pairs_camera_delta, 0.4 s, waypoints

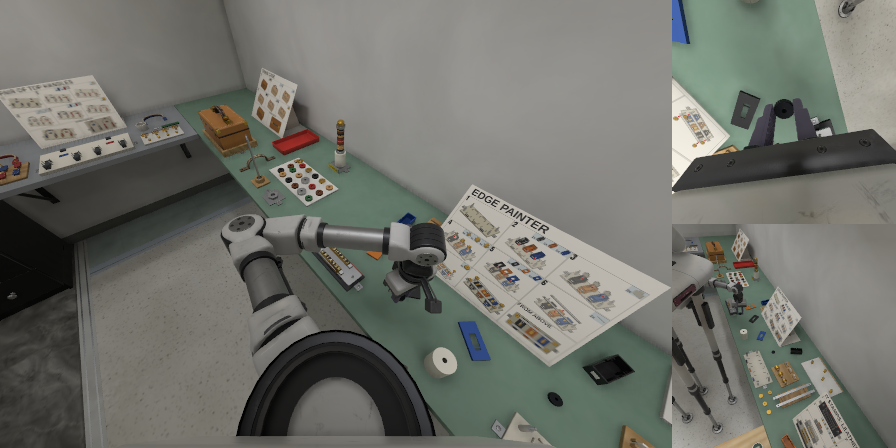R 171 186 589, 1 66 75, -90 34 -29, 26. Base. Head 0 49. Camera 685, 0 -66 -75

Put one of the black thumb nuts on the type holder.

position x=-52 y=-24 z=+48 rotation rx=+0.4 ry=-23.2 rz=-26.1 grip=-26 | base forward=+0 left=+0 turn_left=+0.0 | head pan=-0.1 tilt=+0.0
